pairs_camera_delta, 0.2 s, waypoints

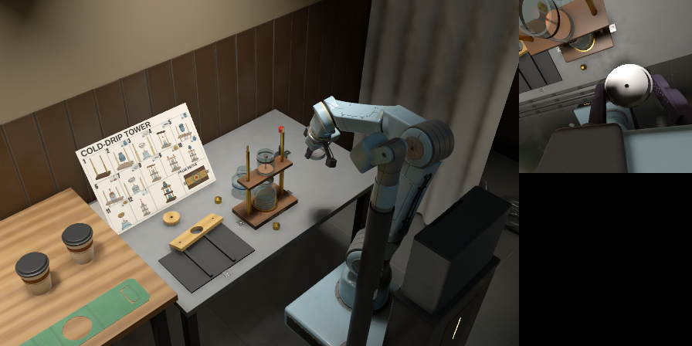R 153 -58 1686, -21 54 81, 80 -38 47, 57. Base. Camera 1285, 0 -78 -63

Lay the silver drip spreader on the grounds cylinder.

position x=-49 y=-7 z=-10 rotation rx=+0.0 ry=-1.5 rz=-1.2 grip=-9 | base forward=+0 left=+0 turn_left=+0.0
